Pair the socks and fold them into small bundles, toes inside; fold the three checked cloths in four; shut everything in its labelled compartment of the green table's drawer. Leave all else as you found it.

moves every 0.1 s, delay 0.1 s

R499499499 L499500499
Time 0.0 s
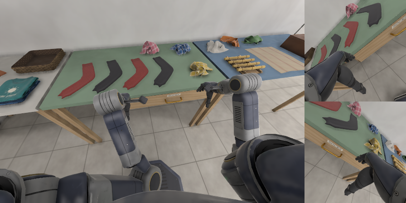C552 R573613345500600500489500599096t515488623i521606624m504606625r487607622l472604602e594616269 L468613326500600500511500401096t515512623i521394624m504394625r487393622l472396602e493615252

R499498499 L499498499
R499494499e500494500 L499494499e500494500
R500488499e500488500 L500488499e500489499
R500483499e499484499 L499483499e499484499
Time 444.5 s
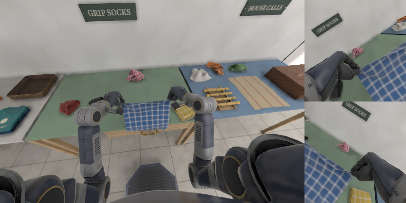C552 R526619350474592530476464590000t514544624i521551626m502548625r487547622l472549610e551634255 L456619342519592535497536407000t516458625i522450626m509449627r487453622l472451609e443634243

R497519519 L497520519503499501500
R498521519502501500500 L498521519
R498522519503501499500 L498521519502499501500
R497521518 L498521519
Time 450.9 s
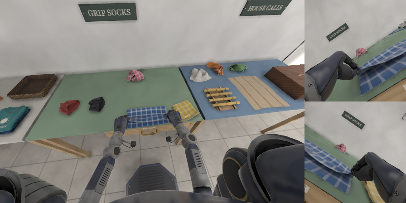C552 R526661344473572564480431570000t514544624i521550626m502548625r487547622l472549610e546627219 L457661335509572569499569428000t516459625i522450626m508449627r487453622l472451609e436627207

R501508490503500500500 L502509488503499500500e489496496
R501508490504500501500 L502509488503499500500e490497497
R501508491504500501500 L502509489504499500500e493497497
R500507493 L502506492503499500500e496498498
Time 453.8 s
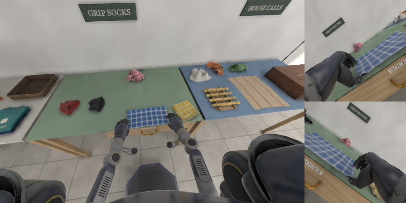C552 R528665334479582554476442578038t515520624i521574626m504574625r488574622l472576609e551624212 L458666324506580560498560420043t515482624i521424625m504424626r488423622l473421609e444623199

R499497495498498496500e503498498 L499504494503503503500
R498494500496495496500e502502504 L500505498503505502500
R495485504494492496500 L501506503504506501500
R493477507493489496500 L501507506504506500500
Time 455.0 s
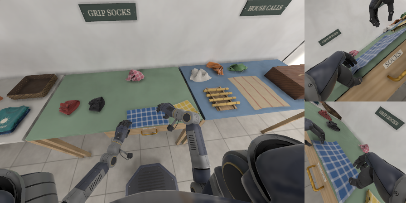C552 R514650342480595523435469570039t515520624i521574626m504574625r488575622l472576609e550633239 L458673327517572568482570431046t515483624i521423625m504423625r488422622l473421609e414622211

R465497512496486496500 L500504499
R464497512497486495500 L501504499501501500500e494499506
R464497511497487495500 L501503499
R464497510497487496500 L499503499500501500500
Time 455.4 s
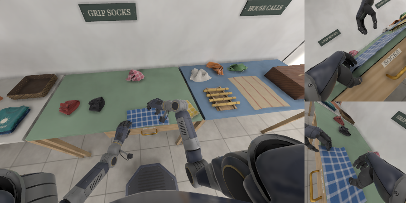C552 R498649347484598514420479556039t515520624i521574626m504574625r488575622l472576609e549634257 L458675327518571568481570432046t515483624i521423625m504423625r488422622l473421609e413622213

R465498508497487496500 L500503500500501499500
R467499506497487496500 L500502499501501500500
R469500504498488497500 L500502498503500500500
R470502503499489498500 L501503498504500499500
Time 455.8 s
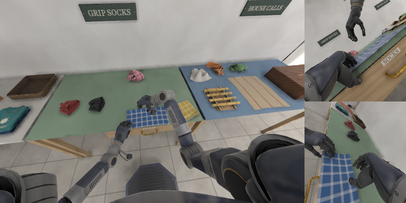C552 R483649350488599506409487539039t515520624i521574626m504574625r488575622l472576609e545630274 L458676327519570569481571433046t515483624i521423625m504422625r488422622l473421609e412622214

R471505502499489498500 L501502497505500498500
R471508502500489497500 L501502496505500499500
R471510502500489497500 L502502495504500499500
R472511501500489498500 L502502494504501499500m501503499
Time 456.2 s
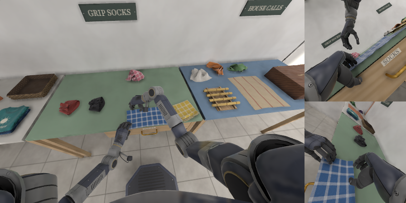C552 R470652352492600502403492523039t515520624i521574626m504574625r488575622l472576609e540625284 L458676326520564574483577438047t515483624i521422625m504421626r488422622l473421609e412622216

R473512500500490498500 L502502494505501499500i500501500
R475513500500490498500 L502502494505500499500
R480511499500492498500 L501501495503500499500i500502501
R486508499500494499500 L501501496502500499500m500503500
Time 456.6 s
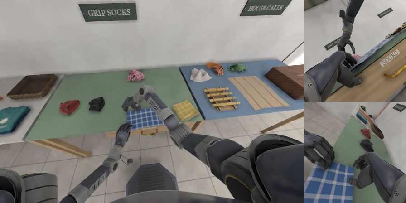C552 R459658352496600500400496508039t515520624i521574626m504574625r488575622l472576609e534619292 L459677324522558578484581444047t515483624i521422625m505421625r488422622l473421609e412623216

R493504498 Li500502500
R498500499 Lm499504500
hold
hold
Lm500504499
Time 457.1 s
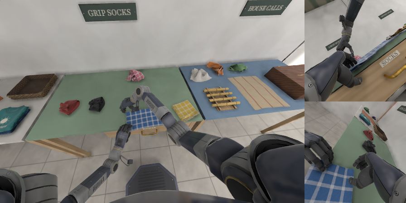C552 R455660352496600500400496504039t515520624i521574626m504574625r488575622l472576609e531617294 L459677323522557579485582445046t515483624i521423626m504422626r488422622l473421609e412623217

Li500502500
R502499499
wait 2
R501500499 Li500502499
hold
Lm501504499
Li500501500
Lt500497500i500503500m500502499r500503500l500503500
R500501499500499500500 L500500500499500501500t500489500i500510500m500501500r500511500l500512500
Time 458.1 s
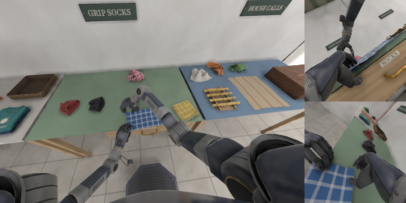C552 R456660352496600500400496504039t515520624i521574626m504574625r488575622l472576609e531617294 L459677323522557579485582445046t515483624i521423625m504423625r488422622l473421609e412623217

R500503498 L501498500497500501500t500488500i500511500m500500501r500513500l500513500
R499503497500499500500 L501497501496500501500t500490500i500509500m500499500r500508499l500505500
R499504497500498500500 L500499500496500501500t500495499i500504499m500504500r500503499
R499504497 L500499500496500501500t499500500i500502500m500502500r500504499l500501500
